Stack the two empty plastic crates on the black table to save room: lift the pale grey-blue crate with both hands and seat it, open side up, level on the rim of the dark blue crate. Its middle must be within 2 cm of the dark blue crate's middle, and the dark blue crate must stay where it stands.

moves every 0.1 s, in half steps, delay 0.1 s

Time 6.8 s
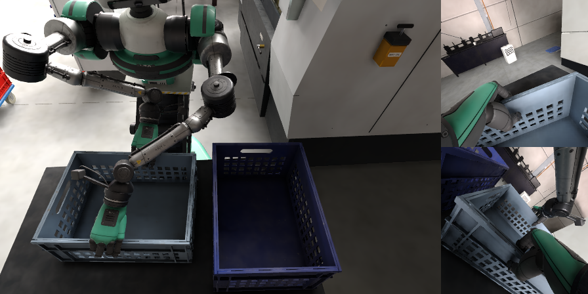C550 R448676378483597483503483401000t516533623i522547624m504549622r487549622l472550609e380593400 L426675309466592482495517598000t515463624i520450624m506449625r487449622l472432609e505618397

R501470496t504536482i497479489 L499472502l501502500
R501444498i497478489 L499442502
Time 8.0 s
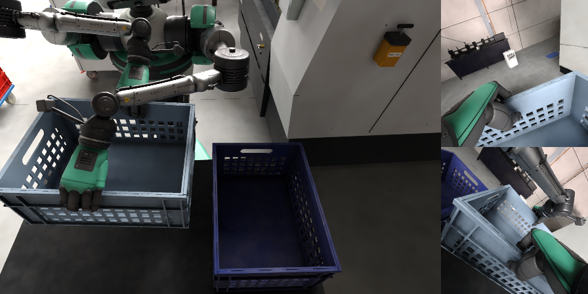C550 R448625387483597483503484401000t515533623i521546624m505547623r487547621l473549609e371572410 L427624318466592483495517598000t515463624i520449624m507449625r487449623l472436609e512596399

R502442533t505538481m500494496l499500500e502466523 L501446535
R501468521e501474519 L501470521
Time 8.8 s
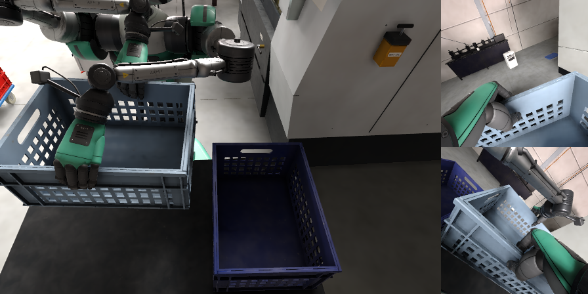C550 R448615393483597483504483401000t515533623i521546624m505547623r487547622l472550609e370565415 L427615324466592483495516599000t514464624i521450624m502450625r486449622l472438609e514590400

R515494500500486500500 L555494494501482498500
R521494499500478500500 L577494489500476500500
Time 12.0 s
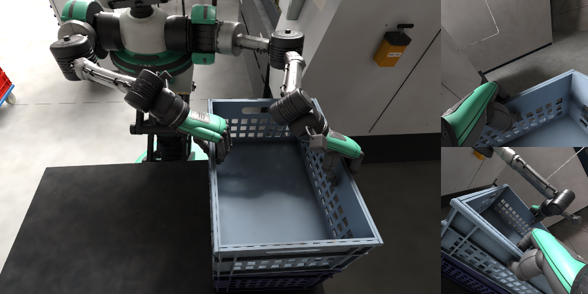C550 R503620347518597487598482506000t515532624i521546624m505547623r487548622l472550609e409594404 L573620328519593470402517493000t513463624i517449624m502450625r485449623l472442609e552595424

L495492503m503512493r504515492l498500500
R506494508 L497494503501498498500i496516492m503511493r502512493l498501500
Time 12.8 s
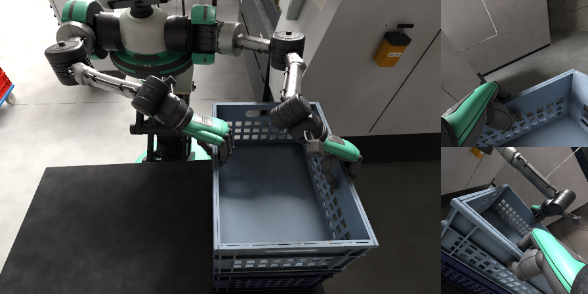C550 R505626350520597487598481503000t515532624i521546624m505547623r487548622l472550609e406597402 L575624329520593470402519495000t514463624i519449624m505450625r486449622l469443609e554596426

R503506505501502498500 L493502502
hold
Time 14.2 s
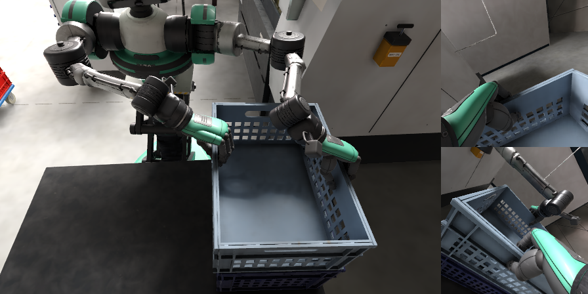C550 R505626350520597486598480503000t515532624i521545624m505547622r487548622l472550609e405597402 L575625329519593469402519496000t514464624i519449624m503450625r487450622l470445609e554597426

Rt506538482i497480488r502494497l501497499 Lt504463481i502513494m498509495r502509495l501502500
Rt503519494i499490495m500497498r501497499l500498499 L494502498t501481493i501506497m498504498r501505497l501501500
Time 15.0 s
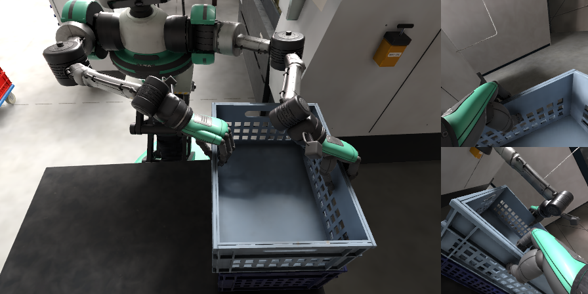C550 R505626350520597486598480502006t515528623i521548624m505550622r487550622l472552610e405597402 L575625329520593470402519495004t514467624i518448624m507448625r487447621l468442609e554597426

Rt501489500i500519501m500518502r500516500l500518500 Lt500514499i500483501m500486500r500484500l504484499
Rt500485501i500521501m500522502r500519500l500520500 Lt501517500i500478502m500479501r500481500l507481499
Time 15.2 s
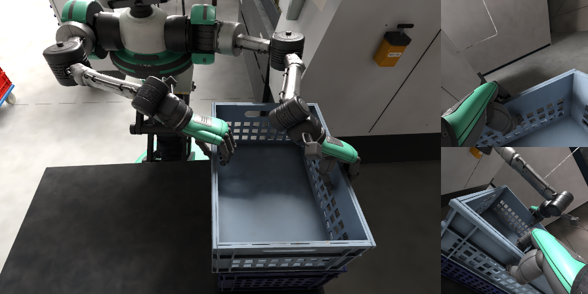C550 R505626350521597486598480502016t515525623i521555624m505556624r487557622l472559610e405597402 L574625329520593470402519495013t514471624i518444623m507442625r487442621l469437609e554597426

R498498501t500485501i500522501m499521501r501517500l502516500 L502498501t501517501i501480502m499483500r500481500l501482500
R496498501t500488501i500518501m499517501r500519500l501515500 L504498501t500512501i501482501m499484500l501486500
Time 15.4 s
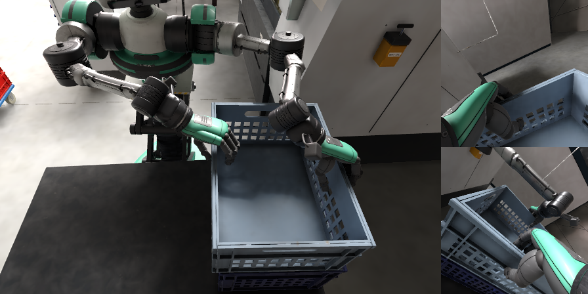C550 R505626350521597487598480502040t515515624i521569625m505571625r487569622l472572610e405597402 L575626329520593470402520495037t515482624i519431625m507429626r487429621l473424609e554597426

R494498500t500495500i500512500r500512500 L506498502t500506500i502488500m499490499r500489500
R494500500t499500500r500508499l500507499 L506500502m499494500
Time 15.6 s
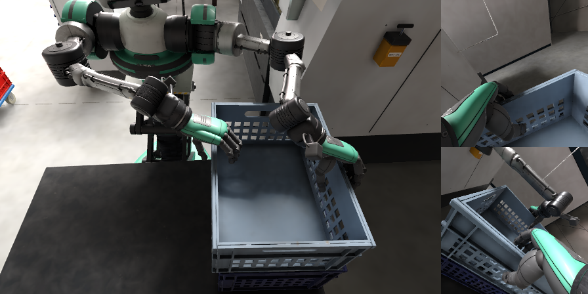C550 R504626350521597486598480502058t515508625i521581626m504581625r487580622l473582610e404597402 L575625329520593470402520494055t515490625i519420626m506420626r487420621l472415609e554597426

Rt500502500l500504499 L504500501m498498500
R496500499 L504500501
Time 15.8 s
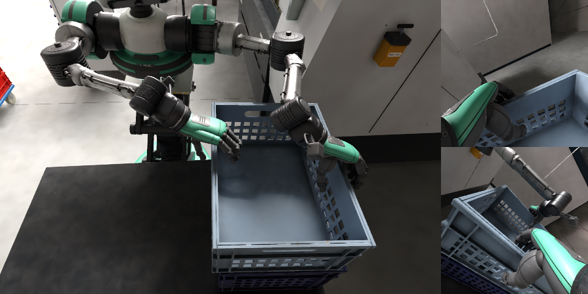C550 R504626350521597486598480502061t515508624i521584625m504584625r487584622l473585609e404597401 L576626329520593470402520494059t515490624i521416625m505416625r487416622l473413609e554597426

R496498501 L504498501
R494490500 L506490500
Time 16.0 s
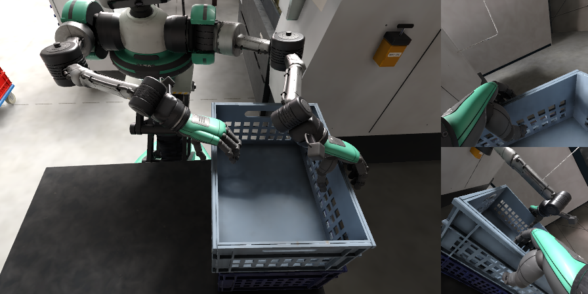C550 R504626350521597486598480502060t515509624i521584625m504584625r487585621l473587609e403597401 L576626329520593470402520494060t515490624i521416625m504416626r487415621l473413609e554597426

R494478500 L506478500
R494460500 L504460501
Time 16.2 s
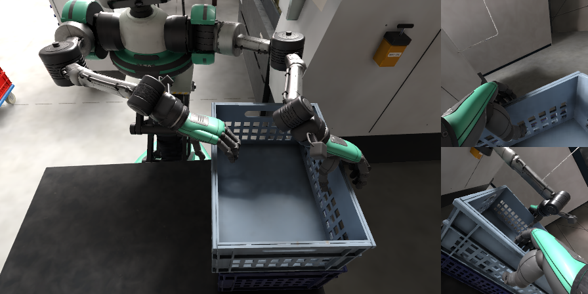C550 R503625350521597486598480502060t515509624i521584625m504584625r487585621l473587609e403597401 L577625329520593470402520494060t515490624i521416625m504416626r487415621l473413609e554597426

R498440501e514466510 L499442502
R494428507e509454513 L497430505
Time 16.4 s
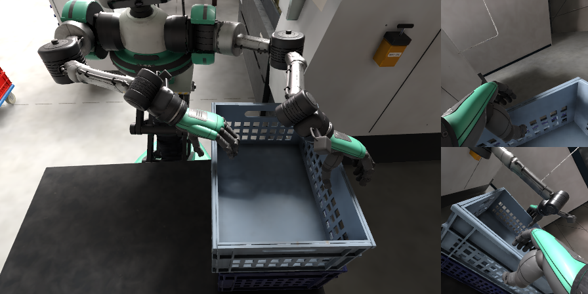C550 R502620350521597487598479502060t515509624i521584625m504584625r487585621l473587609e403596401 L577620329520593470402520494060t515490624i521416625m504416626r487415621l473413609e554596426

R488422515e495448511 L493424513
R476428527e471454507 L485426525e500474515
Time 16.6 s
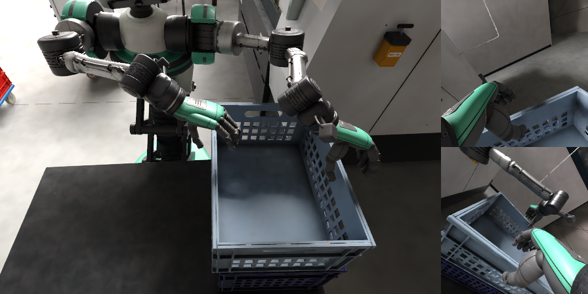C550 R502612350521597486598480502060t515509624i521584625m504584625r487585621l473587609e404591403 L577612330520593470402519494060t515490624i521416625m504416626r487415621l473413609e553594425

R464438536e448464501 L477436539e508478519
R463450538e446470500 L477448539e512484526
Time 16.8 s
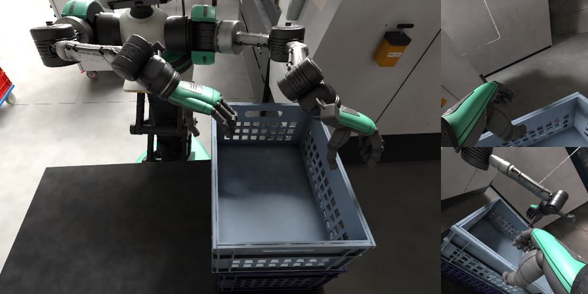C550 R499605354520597486598480502060t515509624i521584625m504584625r487585621l473587609e401586404 L575605333520593470402520494060t515490624i521416625m504416626r487415621l473413609e552591426

R471466532e461484498 L481464532
R485482519 L491482520500500500500
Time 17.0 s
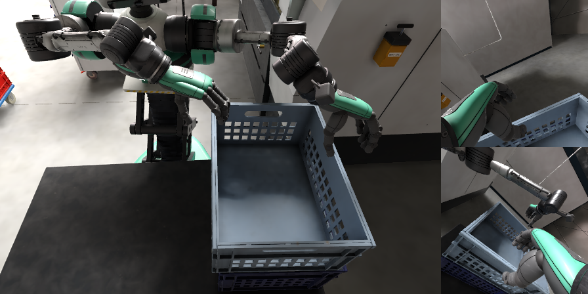C550 R495600357521597486598480502060t515509624i521584625m504584625r487585621l473587609e395582404 L572599337520593470402520494060t515490624i521416625m504416626r487415621l473413609e554589428

R495492505
L500500500
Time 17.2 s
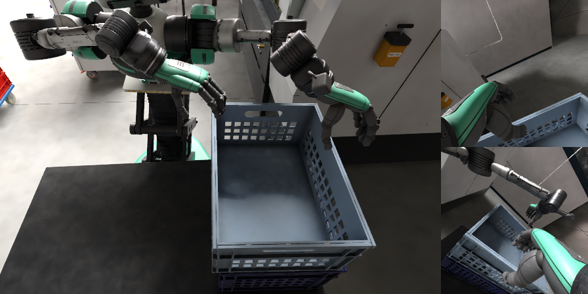C550 R494598359521597486598480502060t515509624i521584625m504584625r487585621l473587609e392582404 L572598339521593470402520494060t515490624i521416625m504416626r487415621l473413609e554589430

hold
hold
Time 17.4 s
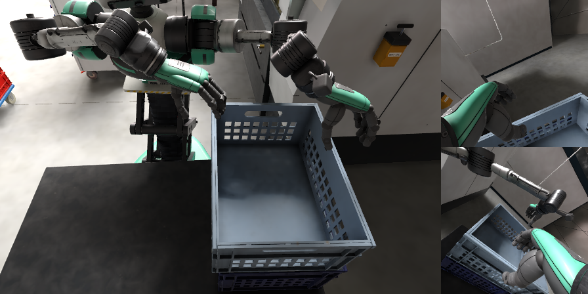C550 R494598359520597486598480502060t515509624i521584625m504584625r487585621l473587609e392582404 L572598338520593470402520494060t515490624i521416625m504416626r487415621l473413609e554589430

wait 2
L500498500
R499498502
hold
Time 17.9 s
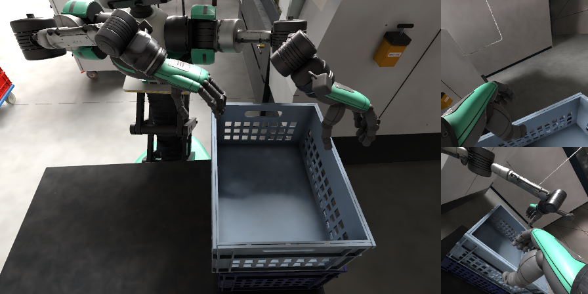C550 R494598359520597487598480502060t515509624i521584625m504584625r487585621l473587609e392582404 L572598338520593470402520494060t515490624i521416625m504416626r487415621l473413609e554589430

hold
hold
R514502487t500501500i500499500r500498500l500498500 L503502488t500498500r500502500l500502500
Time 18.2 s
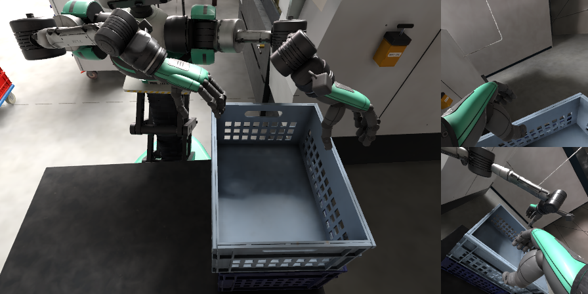C550 R494598359520597487598480502060t515509624i521584625m504584625r487585621l473587609e392582404 L572598339520593470402520494060t515490624i521416625m504416626r487415621l473413609e554589430

R527506474499500502500t500506500i500497500m500498500e554496508 L509504473499500502500t500494500i500503500m500502500
R541516463t500502500i500498500e577500514 L513516460t500498500i500502500
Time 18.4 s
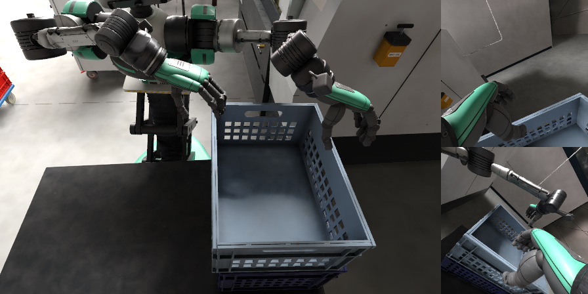C550 R494598359520597486598480502060t515509624i521584625m504584625r487585621l473587609e394582404 L572598338520593470402520494060t515490624i521416625m504416626r487415621l473413609e554588429

R544526460497500503500t500505500i500497500 L516528457499500504500
R532548473t500499500i500501500 L510546470t500502500
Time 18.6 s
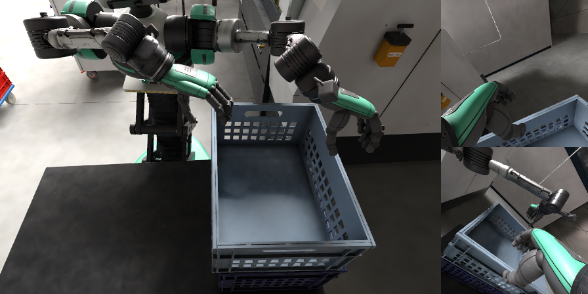C550 R498599354520597487598481502055t515513625i521582625m504583626r487583621l473585609e402582405 L573599334519593470402519494055t515487624i521417625m504417626r487417621l473415609e552588426

R516564488t500502500i500497500m500497500r500497500l500496500 L504562486t500498500i500503500m500503500r500503500l500504500
R501568496t500504500i500495500m500495500r500495500l500494500 L501570498t500495500i500505500m500505500r500505500l500506500
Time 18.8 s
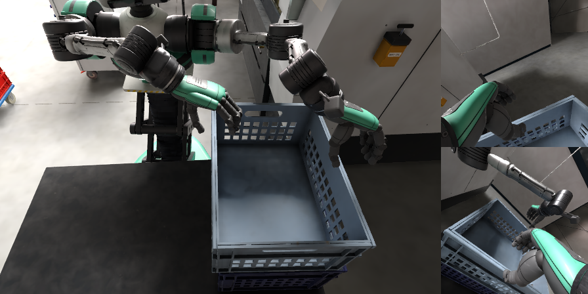C550 R502604351518597486598482503053t515514625i521581625m504582626r487583621l473585609e409584407 L574604330518594470402517494055t515488624i521417625m504418626r487417621l473415609e550589424

R498568499m500495500 L498568501498500499500m500505500l500506500
R502560501t500504500i500495500m500495500r500495500l499494500 L496560501t500496500i500505500m500506500r500505500l500506500
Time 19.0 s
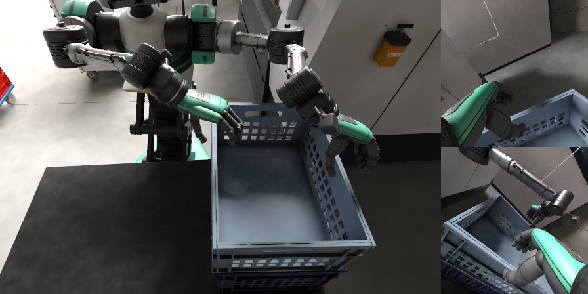C550 R503612350518597486598482503050t515514625i521579625m504580626r487581621l473581609e407588405 L575612329518593470402518494051t515486624i521420625m504420626r487420622l473419609e552592425

R508552502t500504500i500495500m500495500r500495500l499494500e492520492 L494552500t500496500i500505500m500506500r500505500l500506500
R508538502t500504500i500495500m500495500r500495500l500494500e499510496 L494540500t500496500i500505500m500506500r500505500l500506500
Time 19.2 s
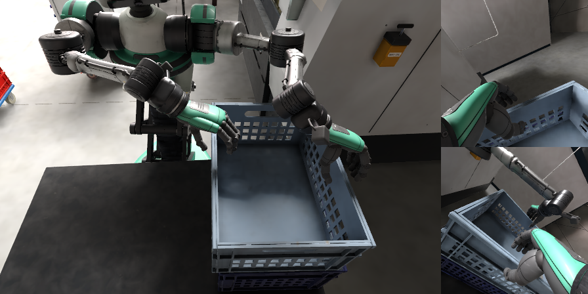C550 R503617350518597486598482503045t515517625i521577625m504577626r487578621l473579609e404591403 L574617329519593469402518494047t515484624i521422625m504423626r487422622l473421609e553595426

R506526502t500504500i500495500m500495500r500495500l500494500 L494526500i500505500m500506500r500505500l500506500
R504512501t500504500i500495500m500494500r500495500l500494500 L496510501t500496500i500505500m500506500r500505500l500506500
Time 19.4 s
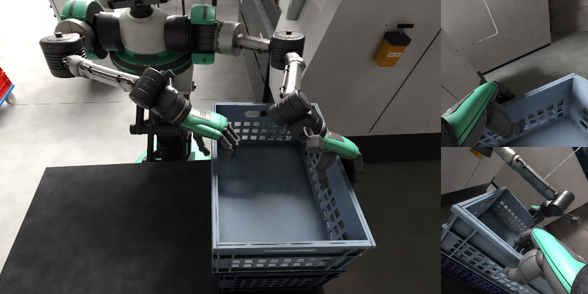C550 R504623350518597486598482503039t515519625i521573625m504573626r487574621l472574609e404592403 L574623329519593469402518494039t515481624i521426625m504427626r487426622l472426609e554597426

Rt500504500i500495500m500494500r500496500l500495500 Lt500496500i500505500m500506500r500505500l500505500
Rt500505500i500495500m500494500r500496500l500495500 Lt500496500i500505500m500506500r500505500l500500501
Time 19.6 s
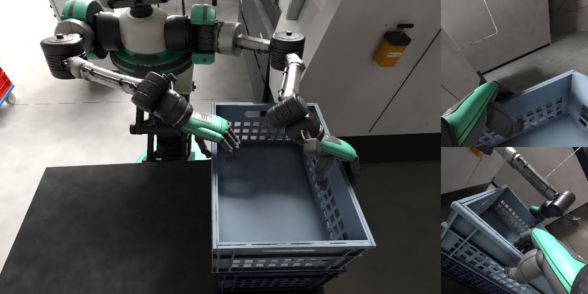C550 R504625351519597486598482503034t515522625i521570625m504570626r487571621l472571609e404593402 L573625329519593469402518494034t515479624i521429625m504431626r487429622l472430609e554597426

Rt499505500i500495500m500494500r500496500l500495500 Lt500496500i500505500m500506500r500505500l500498500
Rt499505500i500495500m500494500r500496500l500495500 Lt500496500i500505500m500506500r500505500l500498500
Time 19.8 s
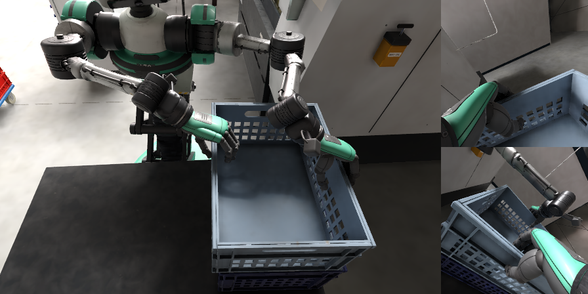C550 R504625351519597486598482503029t516523625i521568625m504567626r487570621l472568609e404593402 L573625329518593469402518494030t515477624i521431625m504434626r487431622l472432609e554597426

Rt500505500i500495500m500494500r500496500l500495500 Lt500496500i500505500m500506500r500505500
Rt500505500i500495500m500494500r500496500l500495500 Lt500496500i500505500m500506500r500505500
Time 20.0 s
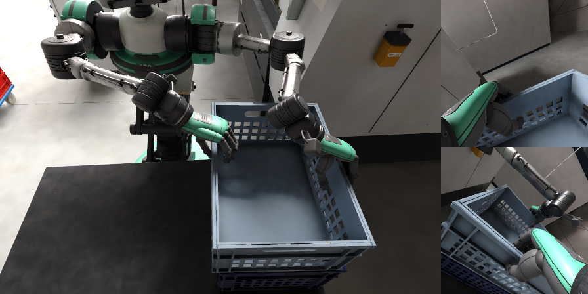C550 R504625351519597486598482503021t515527625i521564625m504563626r487567621l472564609e404593402 L573625329518593469402517494023t515475624i521435625m504438626r487435622l472430609e554597426

Rt500505500i500495500m500494500r500496500l500495500 Lt500496500i500505500m500506500r500505500
Rt500500499i500495500m500494500r500496500l500495500 Lt500495500i500505500m500506499r500505500
